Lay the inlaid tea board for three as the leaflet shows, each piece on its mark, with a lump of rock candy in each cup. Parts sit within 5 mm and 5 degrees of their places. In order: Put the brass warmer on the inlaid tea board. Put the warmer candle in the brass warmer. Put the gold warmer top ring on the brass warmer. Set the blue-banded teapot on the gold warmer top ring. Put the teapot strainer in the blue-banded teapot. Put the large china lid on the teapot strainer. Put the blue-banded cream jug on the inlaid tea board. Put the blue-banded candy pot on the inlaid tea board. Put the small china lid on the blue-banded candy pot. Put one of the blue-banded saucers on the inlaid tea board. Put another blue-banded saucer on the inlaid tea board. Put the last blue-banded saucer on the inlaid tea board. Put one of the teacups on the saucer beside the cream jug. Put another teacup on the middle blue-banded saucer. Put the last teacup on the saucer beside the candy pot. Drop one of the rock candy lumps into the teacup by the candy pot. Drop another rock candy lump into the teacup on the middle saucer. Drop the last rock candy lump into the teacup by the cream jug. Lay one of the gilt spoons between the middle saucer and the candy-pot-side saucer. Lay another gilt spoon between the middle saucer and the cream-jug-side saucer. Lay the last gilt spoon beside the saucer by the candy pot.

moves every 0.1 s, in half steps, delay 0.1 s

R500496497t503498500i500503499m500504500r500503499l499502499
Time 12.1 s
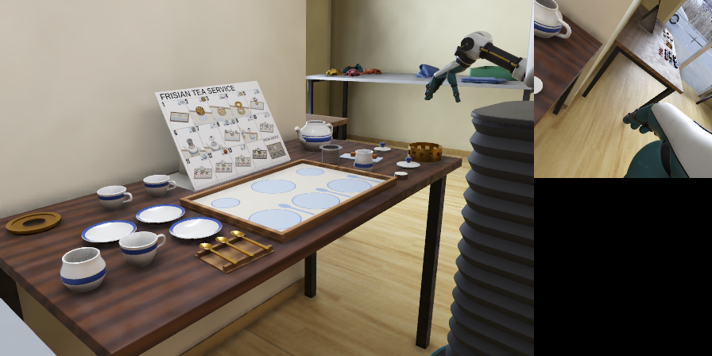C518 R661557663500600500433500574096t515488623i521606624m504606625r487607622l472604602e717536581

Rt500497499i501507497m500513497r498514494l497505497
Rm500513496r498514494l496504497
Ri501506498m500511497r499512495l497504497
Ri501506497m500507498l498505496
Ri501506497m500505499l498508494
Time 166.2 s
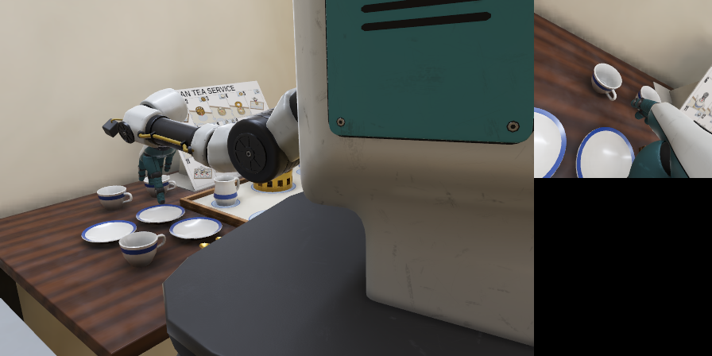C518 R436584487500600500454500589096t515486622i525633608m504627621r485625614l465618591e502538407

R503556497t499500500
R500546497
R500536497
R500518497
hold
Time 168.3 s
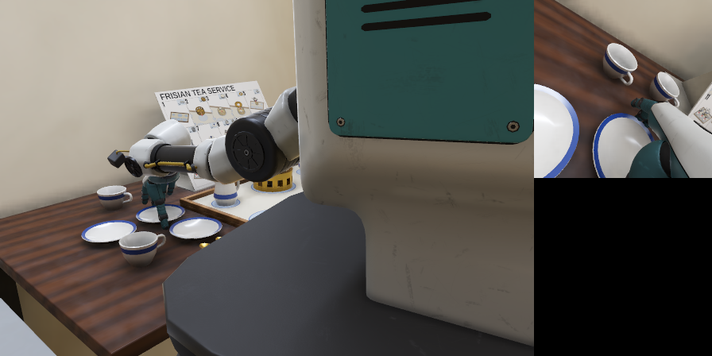C518 R436598487500600500454500589096t511496625i525633608m504619624r487617619l465618591e502538407

Rt499511502r501495502
Rt499512502
hold
Rt498511502
Rm500494502
hold
R500486497
R500470497
R504444496503502500500
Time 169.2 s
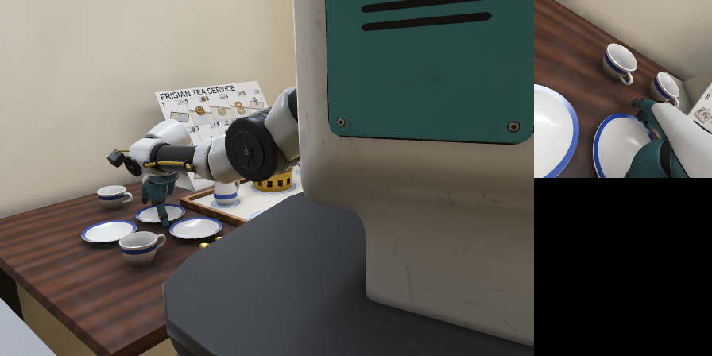C518 R436598487500600500454500589096t509496625i525633608m504618624r486616619l465618591e502538407

R511420495501506499500
R529406489500508500500
R551404481500510500500
R580426474500512500500
R600450466500512500500
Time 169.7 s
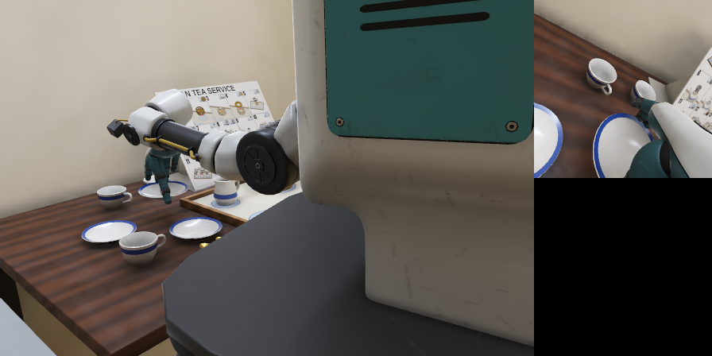C518 R441581485500600501458499591096t509497625i525633608m504618624r486616619l465618591e507543405

R613476464499512499500
R617490463499512499500
R620496469499512499500
R621498476499512499500
R623496493499514499500
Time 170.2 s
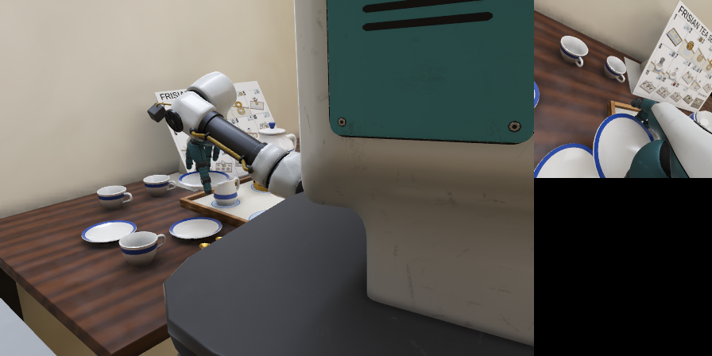C518 R467575477499600501468499595096t509497625i525633608m504618624r486616619l465618591e530557403

R624496509499514499500
R618496525499512499500
R614496541500512500500
R608496555500512500500
R599496566500512500500
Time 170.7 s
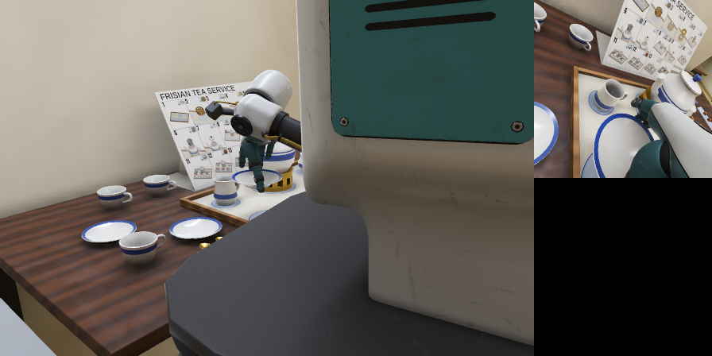C518 R495575481500600501478499598096t509497625i525633608m504618624r486616619l465618591e564553412

R592498573500512500500
R589502578500514500500
R585510577500512500500
R579522574500512500500
R564536558500510500500
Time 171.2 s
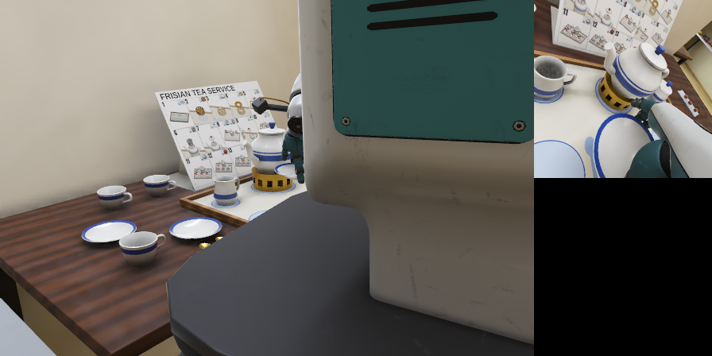C518 R518576499500600500488500599096t509497625i525633608m504618624r486616619l465618591e587528426

R543550539501510499500
R522544517
R507524504
hold
hold
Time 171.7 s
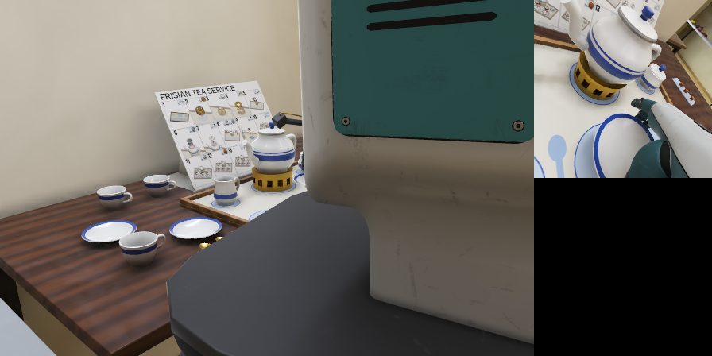C518 R528586508500600500494500600096t509497625i525633608m504618624r486616619l465618591e586531424

R500496497
R500500497
R499518499
R497538497
R496546496
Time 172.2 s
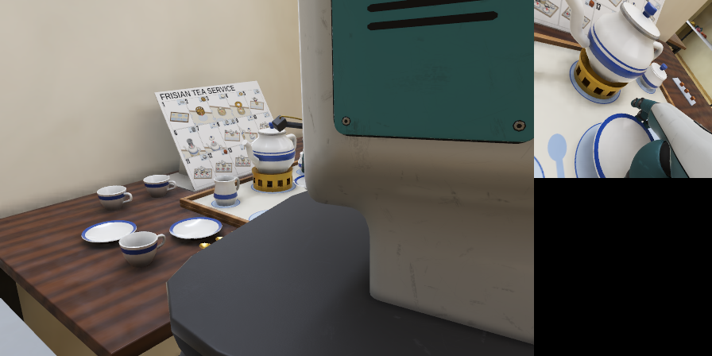C518 R528587508500600501494499600096t509497625i525633608m504618624r486616619l465618591e586532424

R497538494
R499520496
hold
hold
hold
Rt505491498m500506498r499505497
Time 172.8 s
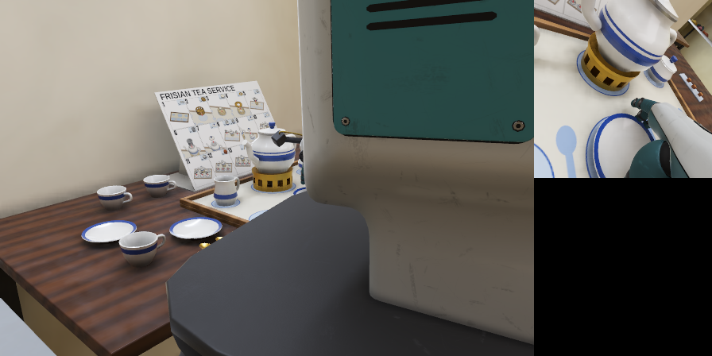C518 R527595507500600500494500600096t509497625i525633608m504618624r486616619l465618591e581539420

Rt504487496
Rt504487496r498505497
Rt504495499m500506498r499505497
Rt503503501m500504498
Rt502504502r501503499
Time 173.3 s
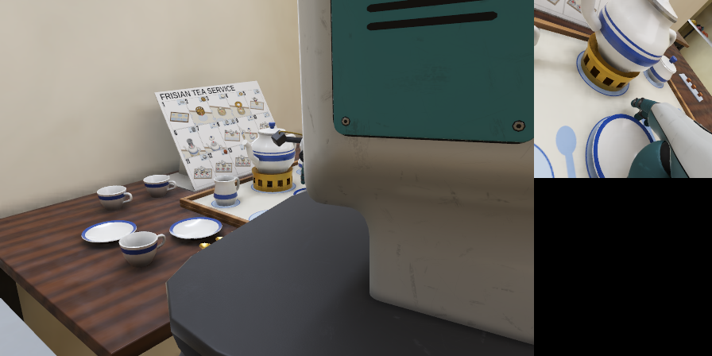C518 R527595507500600500494500600096t514484621i525633608m504625622r485622615l465618591e581539420

Rt500501500m500500499
Rt501499500
Rt499498499
Rt500499500
Rt499499500
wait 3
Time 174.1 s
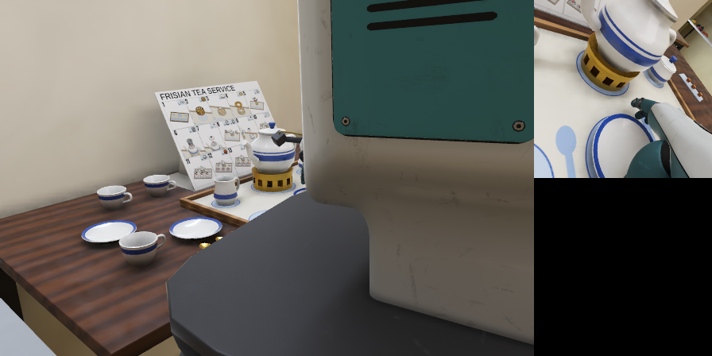C518 R527595507500600500494500600096t515486622i525633608m504627620r486625614l465618591e581539420

hold
R499498499
hold
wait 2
R499468499
R497438497
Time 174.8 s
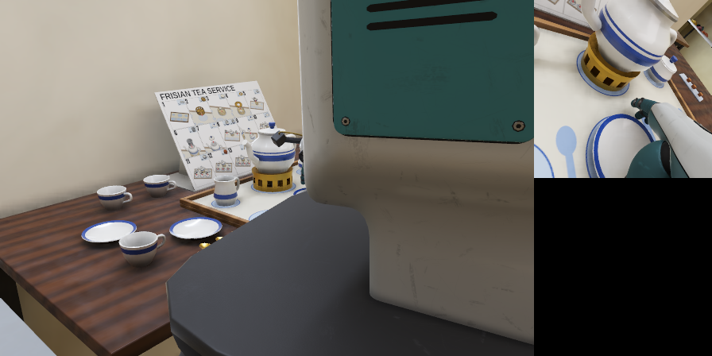C518 R527595508500600500494500600096t515486622i525633608m504627620r486625614l465618591e581539420

R486408491500498500500
R469404477500496500500
R439420459500494500500
R415450443500494500500
R398478434499494501500
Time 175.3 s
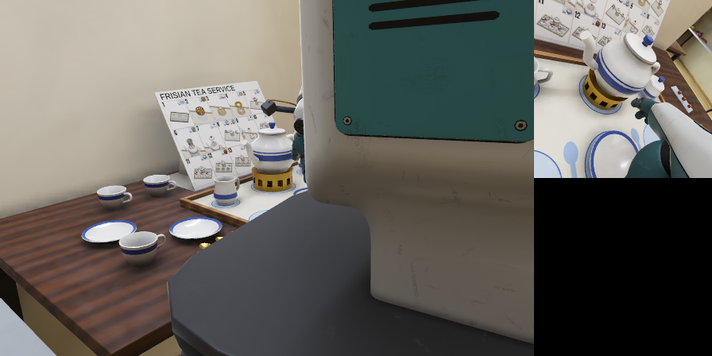C518 R522578504500600501492499600096t515486622i525633608m504627620r486625614l465618591e586529426

R391490432499494501500
R390496431499494499500
R390498431499492499500
R393498431500492500500
R394498432500494500500
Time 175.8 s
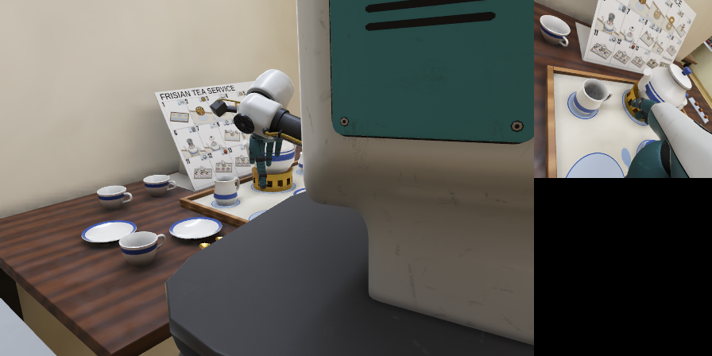C518 R494575487500600500486500599096t515486622i525633608m504627620r486625614l465618591e559552415

R394500432500494500500
R394502432500494500500
R400510435500494500500
R408516438500494500500
R429530452500494500500
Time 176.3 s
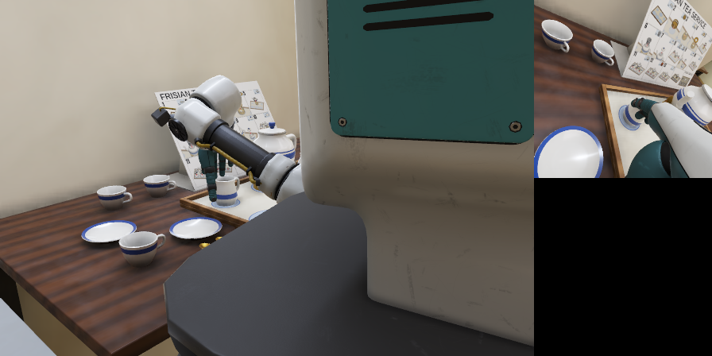C518 R468577471500600500481500598096t515486622i525633608m504627620r486625614l465618591e530559398

R447536465
R474528481
R490510493501498501500
hold
hold
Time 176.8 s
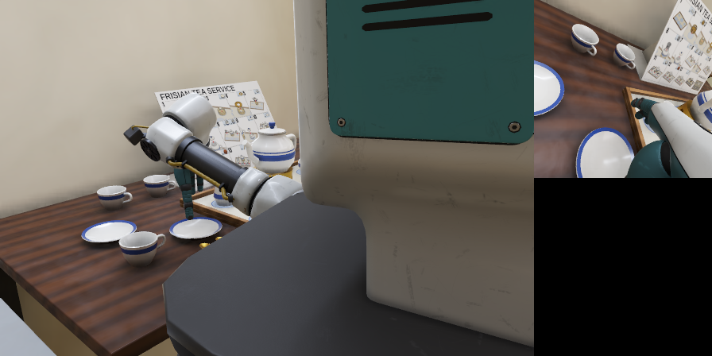C518 R459583465500600500479500598096t515486622i525633608m504627620r486625614l465618591e521559390

hold
R502518496
R502542496
R502560496
R501558499
